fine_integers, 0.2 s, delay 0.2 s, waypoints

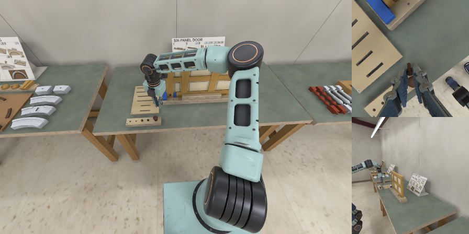R 551 191 134, 12 -2 -99, -43 -90 -4, 12. Base. Camera -6 130 728, 61 -5 -79, -8 -100 0
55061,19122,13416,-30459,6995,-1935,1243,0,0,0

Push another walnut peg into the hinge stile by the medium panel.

56298,8999,13416,-30179,6462,-5953,0,53,16,0
